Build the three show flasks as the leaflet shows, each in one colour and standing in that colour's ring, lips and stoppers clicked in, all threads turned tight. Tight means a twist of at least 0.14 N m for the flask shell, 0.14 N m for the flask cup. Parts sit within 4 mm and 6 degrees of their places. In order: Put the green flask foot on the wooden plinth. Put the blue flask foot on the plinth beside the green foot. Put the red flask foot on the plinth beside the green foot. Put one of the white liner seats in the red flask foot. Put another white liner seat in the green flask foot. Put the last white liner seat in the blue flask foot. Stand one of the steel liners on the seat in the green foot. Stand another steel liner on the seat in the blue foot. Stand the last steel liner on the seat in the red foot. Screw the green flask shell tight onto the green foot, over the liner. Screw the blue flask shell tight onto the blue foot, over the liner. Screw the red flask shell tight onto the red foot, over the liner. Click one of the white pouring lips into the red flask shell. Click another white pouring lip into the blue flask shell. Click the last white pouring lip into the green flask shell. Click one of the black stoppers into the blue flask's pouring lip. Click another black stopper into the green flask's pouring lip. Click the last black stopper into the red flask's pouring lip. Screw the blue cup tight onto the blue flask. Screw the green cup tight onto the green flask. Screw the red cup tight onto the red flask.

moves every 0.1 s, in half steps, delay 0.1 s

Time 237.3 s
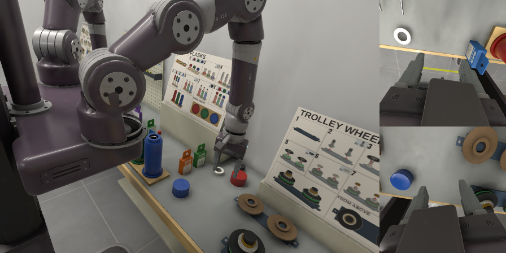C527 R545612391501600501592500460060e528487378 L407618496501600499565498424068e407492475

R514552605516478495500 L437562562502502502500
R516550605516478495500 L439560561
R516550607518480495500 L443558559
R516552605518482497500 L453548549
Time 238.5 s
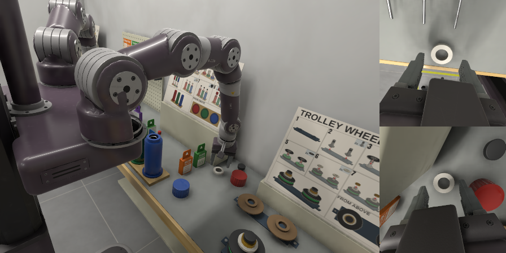C527 R551637433503598520599500486060e526519399 L388638515500600500563500423068e393517486

hold
hold
R500498494 L502496496
R502500494
hold
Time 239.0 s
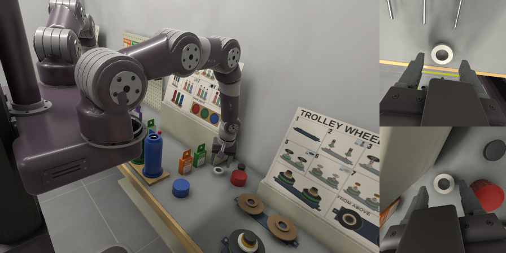C527 R551637433503598520599500486060e526519399 L388638515500600500563500423068e393517486

hold
R500498496 L502498498
hold
R500504496
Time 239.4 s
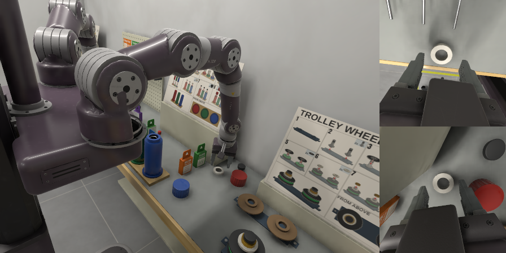C527 R551637433503598520599500486060e526519399 L388638515500600500563500423068e393517486

R500522496
R500538494
R500540494
R500532494
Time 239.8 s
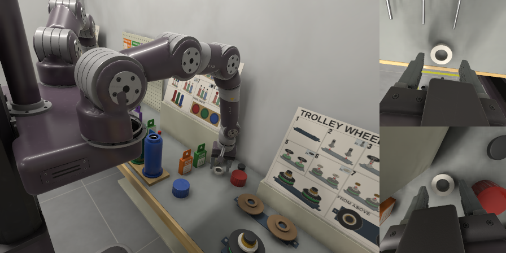C527 R551643433503598520599500486060e527523399 L388638515500600500563500423068e393517486

hold
R500502498
hold
hold
R500498498502500500476
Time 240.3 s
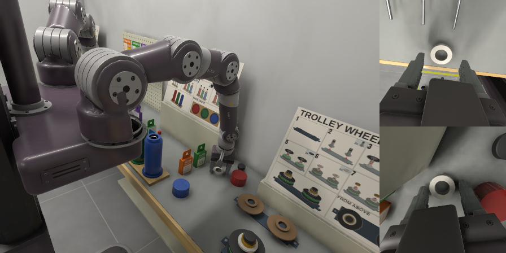C527 R551646432503598520599500486060e527527399 L388638515500600500563500423068e393517486

hold
R500498496500500500500
hold
R498488498
